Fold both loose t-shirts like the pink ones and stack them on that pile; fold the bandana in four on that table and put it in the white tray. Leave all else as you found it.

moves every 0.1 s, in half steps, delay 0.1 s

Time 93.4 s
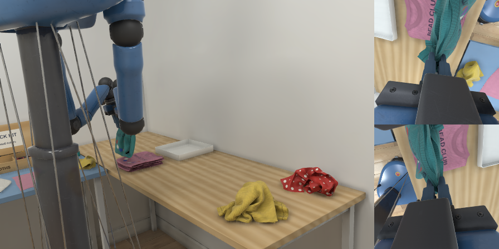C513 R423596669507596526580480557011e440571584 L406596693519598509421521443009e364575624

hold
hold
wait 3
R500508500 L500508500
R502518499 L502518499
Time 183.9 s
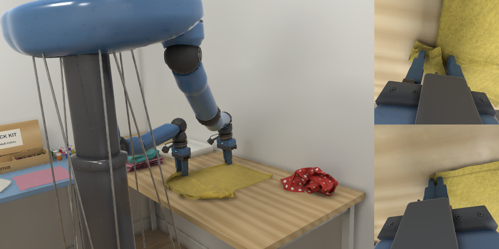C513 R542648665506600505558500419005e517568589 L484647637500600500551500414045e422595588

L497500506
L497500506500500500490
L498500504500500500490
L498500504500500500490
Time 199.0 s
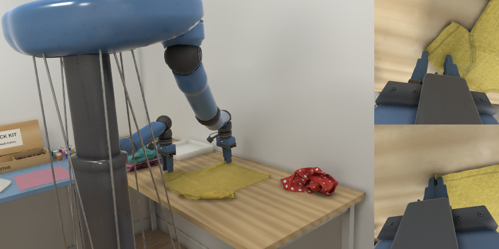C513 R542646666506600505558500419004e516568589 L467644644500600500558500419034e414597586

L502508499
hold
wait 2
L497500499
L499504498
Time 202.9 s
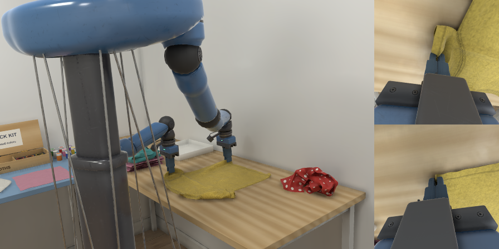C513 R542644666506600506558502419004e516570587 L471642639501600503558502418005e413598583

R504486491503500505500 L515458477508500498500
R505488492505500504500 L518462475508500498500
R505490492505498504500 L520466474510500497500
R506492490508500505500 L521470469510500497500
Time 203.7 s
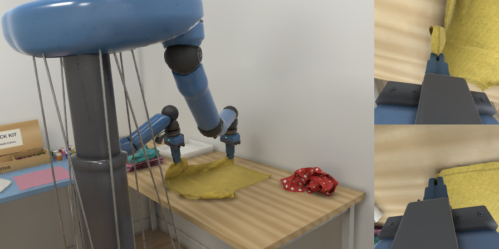C513 R545639662498599516558514420004e517577579 L481627625506598517558511419003e413598579

R507494489509500507500 L529490459510500497500
R507498489509500507500 L530498461505500501500
R507502489509500507500 L529506459500500504500
R508504490510500506500 L529512459497500506500
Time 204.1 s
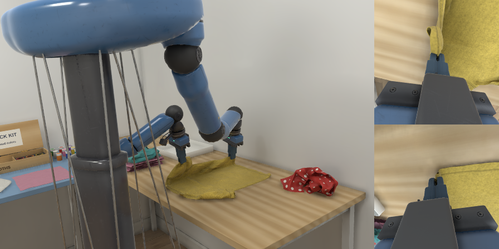C513 R546638659493597522557522421004e518581574 L487625616507597523558515420003e414598576

R510506489510500506500 L528518460496500509500
R509508488509500507500 L528522460496498509500
R507508489509500507500 L528526460498498508500
R506510490509500507500 L525526464497500506500
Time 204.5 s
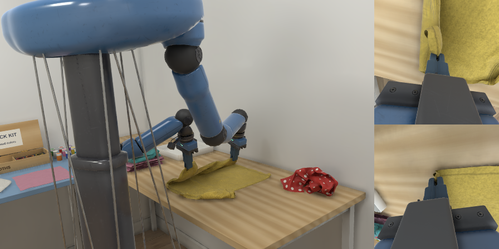C513 R548640657488595529556531423004e519584569 L493630607500598521558517420003e419597576

R507508491508500505500 L523528468494500506500
R507510491505500504500 L521532469492498507500
R506512490505500504500 L519536470492498507500
R505512492505500504500 L518536475494498506500
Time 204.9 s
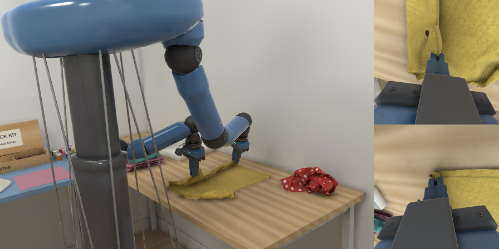C513 R550642655484593534554537424004e520585565 L498637600494598516558517420003e425596576

R504508495504500502500 L516534479496498505500
R504506495504500502500 L510526485495500503500
R502506496 L507518491497500502500
L502510496
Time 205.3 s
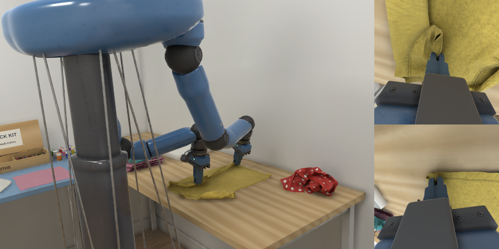C513 R551644654482591537553540426004e520586563 L502643596491599513558516420003e428595576

hold
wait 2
R499500498500500500511 L500500500500500500512
hold
hold
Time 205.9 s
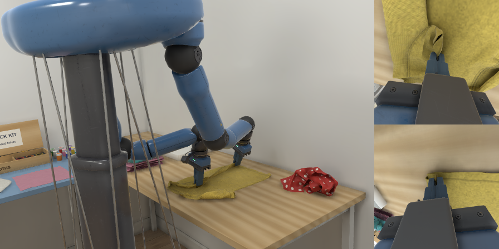C513 R551644654482591537553540426004e520586563 L502644596490599512558516420003e429595576

hold
hold
hold
hold
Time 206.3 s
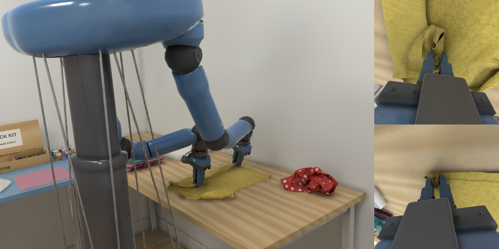C513 R551644653482591537553540426015e520587563 L502644596490599512558516420015e429595576

R500500500496500498500 L501500497496500498500
R502502496491500493506 L502500496492500495506
R504502491487500489500 L507502491487500489500
R510504485480500486500 L512504486482502485500
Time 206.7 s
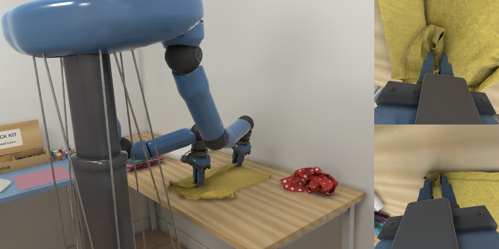C513 R551645653485593533555535424021e520586564 L502644595493599508558511419015e428595576

R515504477480500486500 L517504478479502484500
R519502473485500490500 L523502468476500484500
R521502469490500494500 L526502461476500484500
R524500465494500494500 L528500460479500484500
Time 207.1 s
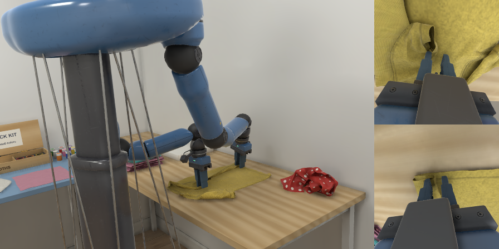C513 R554645648494598521557520420022e520585566 L507645589505600492558490419021e426596577

R522498466 L525498464482500485500
R521496469499500498505 L520496472483500487505
R519488473 L513488483489498490500
R515474477500500500507 L509476495499498491500
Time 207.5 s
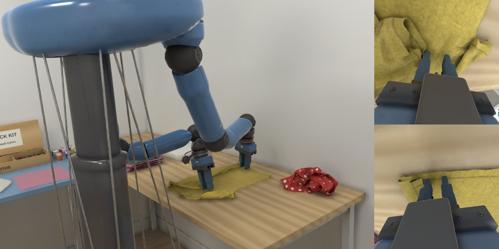C513 R559645641496598519558518420021e520587562 L512645582516596479556474421027e425596577

R511466479497500499500 L506468503505498492500
R508468479496500498500 L504468507507498496504
R510470478495500496500 L504470511508498498500
R511470475495500496500 L504470514511498498500
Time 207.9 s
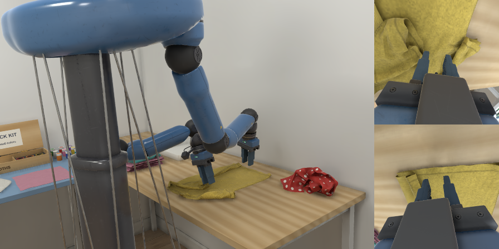C513 R562638636497598517558516420028e520588559 L513638583520596483556474421031e424596576

R510470473494502494500 L500472519512498500500
R507474473494502494500 L495474524512500500500
R505474474494500494500 L494472529511500498500
R506474471494500494500 L494474534511498498504
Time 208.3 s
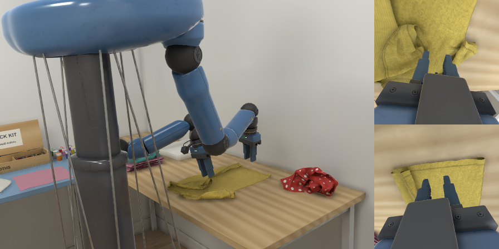C513 R564632630501599513558510419028e520589557 L513632588521597491557480420031e425596576

R505474469494500494500 L492476537512498500500
R505476469494500494500 L489476541512498500505
R503478470494500494500 L491476540512500500500
R503482473495500496500 L490480538509500499500
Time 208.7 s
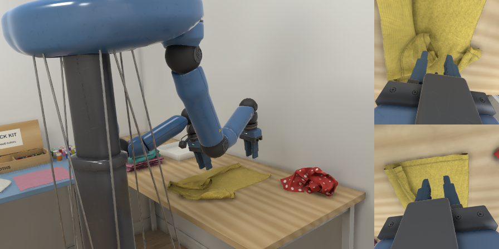C513 R565626623506599509558504419028e519591555 L511626597522598500557487419036e425596577

R501486478496500498500 L491486531507498500500
R501490483496500498500 L493490523505498501500
R500494488 L496492514504500500500
hold
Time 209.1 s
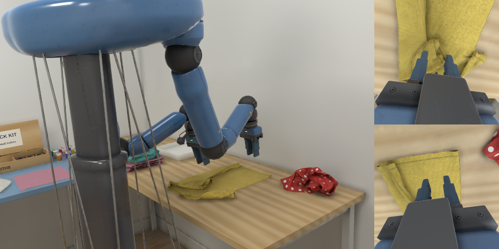C513 R565623619508599507558501419028e518592553 L509623603522598505558491419036e425596579

hold
hold
B500501497
B500504490
B500507480
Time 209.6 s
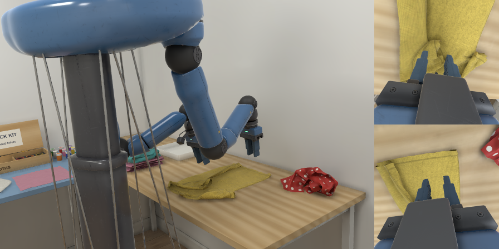C513 R566623618508599506558501418028e517592553 L509623603522597505557491419036e425596579

B500510470
B501513460
B501516452
B501518444
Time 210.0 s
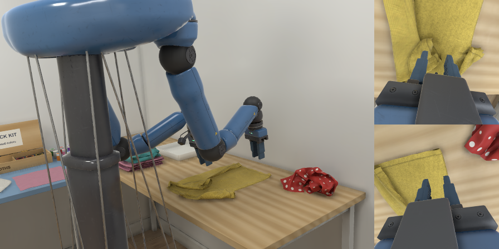C513 R570623607509599506549501413028e516592548 L512623597522597503549491413036e426596582

B501521437
B502523432
B502524427
B502524424
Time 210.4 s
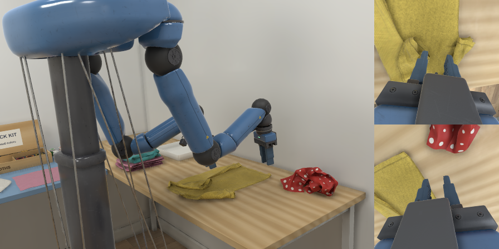C513 R575623584510599504531501405028e510592538 L517623587522597498530491405036e429596588

B502525422
B502526422
B502526422
B502525424
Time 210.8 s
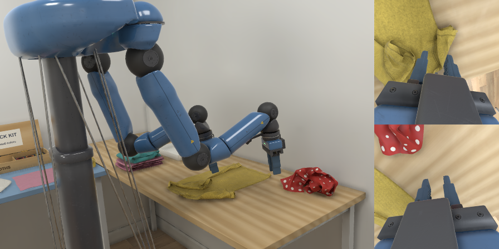C513 R575623557510599501507501400028e501592527 L519623573521597493507491401036e434596595

B502523428
B502522432
B502520438
B501518444
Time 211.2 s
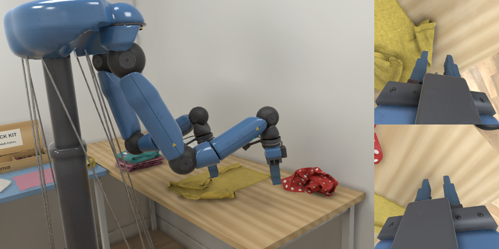C513 R569623532510599499485501401028e490592519 L518623560519597489485491402036e440596601

B501516452
B501513461
B500510471
B500506480
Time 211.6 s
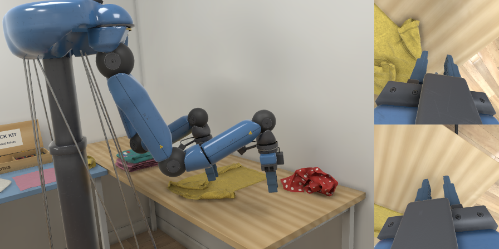C513 R563623518510599498471501404028e482592515 L516623553518597486471491405036e445596604

B500503490
hold
hold
hold
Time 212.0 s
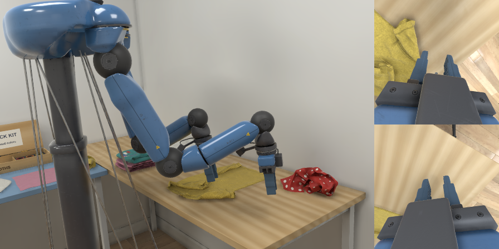C513 R561623515510599497469501405028e480592515 L515623551517597485469491405036e446596604

hold
R494498510500498500500 L499498517500498500500
R491500519500496500497 L496496537500494500500
R486500531500494500500 L496496556501492502500
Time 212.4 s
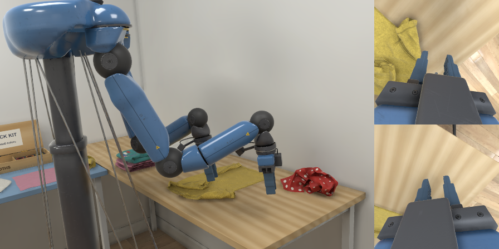C513 R560623516510599497470501405028e480592515 L515623554517597486470491405036e446596605

R481498539501494502500 L496496568503490501500
R481500542501494502497 L498496571503488501500
R481500542500492500495 L500494570503488501500
R481500542498492501500 L504494565504490502500
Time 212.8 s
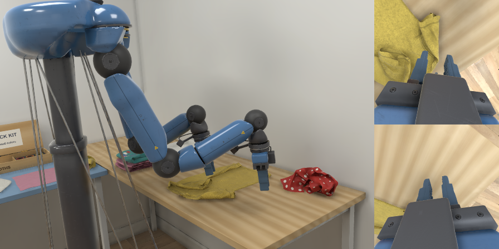C513 R557624525509600498474500403021e477593517 L514622568518598488478492403036e441598610

R479502540499492503500 L504498562504490502500
R479502540501492502500 L508498560503488501500
R479502540501494502495 L510496559503488501500
R479502540501494502500 L510498557504488502500
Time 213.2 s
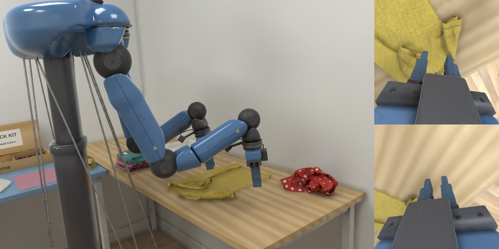C513 R552624534509600498480500402016e474594520 L516621582517598492486494401036e439598614

R479502540501492502500 L513498553501488502500
R479502540501492502500 L515498549501488502500
R479502540500492500495 L517498548503490501500
R479502540500492500500 L518498545503490501500
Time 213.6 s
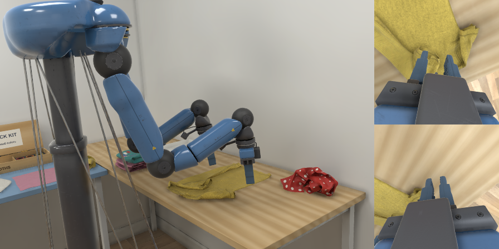C513 R547624543508600499486500401011e472595522 L519621594516598494495495400036e440598616

R478502538501492502500 L518498543504488502500
R477504539501494502500 L522500541504488502500
R477504539501494502497 L525500539503488501500
R478504538501492502500 L526498536503488501500
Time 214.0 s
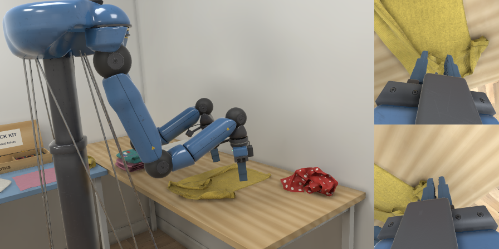C513 R543625552507600499491500400005e469595524 L523621603515599497504497400036e443598617

R478504538501492502500 L528498535503490501500
R478504538501492502500 L528498532503490501500
R478504538500492500495 L530500531503488501500
R477504539498492501500 L531500528503488501500
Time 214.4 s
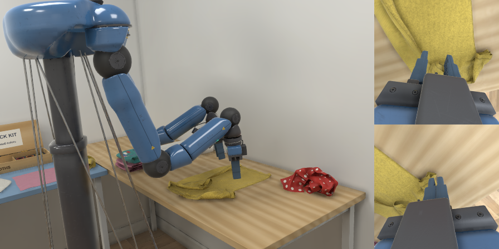C513 R538626560506600500497500400000e468595526 L530621611515599500512499401036e448597618

R477506539499494503500 L532500527501488502500
R475510540502494503500 L535500524501488502500
R473514544502494503500 L539502519501488502500
R469520546499494503500 L543504514499488503500
